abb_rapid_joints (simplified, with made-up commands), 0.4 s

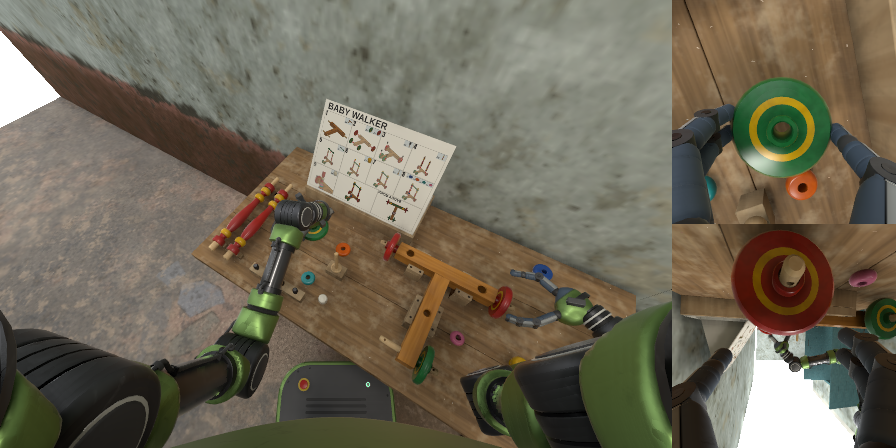R joints 76 8 86 78 -103 160, 332 -474 128, 36 85 -39, -93 34 -13, 108, tips 0 -63 145, 12 62 147, -12 62 147. L joints -16 7 99 17 -62 136, 586 70 67, 25 11 -96, 60 -80 7, 92, tips 0 53 145, 12 -55 146, -12 -56 146. Torso joints 589. Base. Head 0 57. Camera 103 -2 841, 54 0 -84, 0 -100 0
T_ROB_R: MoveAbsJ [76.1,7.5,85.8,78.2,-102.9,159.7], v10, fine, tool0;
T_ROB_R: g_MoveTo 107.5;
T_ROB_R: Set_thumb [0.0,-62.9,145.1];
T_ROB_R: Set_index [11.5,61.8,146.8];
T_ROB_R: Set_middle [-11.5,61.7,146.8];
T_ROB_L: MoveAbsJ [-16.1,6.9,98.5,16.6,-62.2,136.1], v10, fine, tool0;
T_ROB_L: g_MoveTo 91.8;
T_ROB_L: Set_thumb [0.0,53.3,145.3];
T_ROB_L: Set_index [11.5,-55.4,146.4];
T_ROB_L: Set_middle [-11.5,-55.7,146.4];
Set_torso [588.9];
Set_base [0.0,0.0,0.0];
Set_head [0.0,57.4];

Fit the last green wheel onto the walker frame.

T_ROB_R: MoveAbsJ [63.6,2.4,102.4,82.8,-105.2,161.7], v300, fine, tool0;
T_ROB_R: g_MoveTo 107.8;
T_ROB_R: Set_thumb [0.0,-63.2,145.1];
T_ROB_R: Set_index [11.5,61.6,146.8];
T_ROB_R: Set_middle [-11.5,61.6,146.9];
T_ROB_L: MoveAbsJ [-9.8,-4.3,118.7,29.8,-71.7,144.8], v300, fine, tool0;
T_ROB_L: g_MoveTo 76.8;
T_ROB_L: Set_thumb [0.0,23.6,142.4];
T_ROB_L: Set_index [11.5,-29.2,146.4];
T_ROB_L: Set_middle [-11.5,-29.5,146.3];
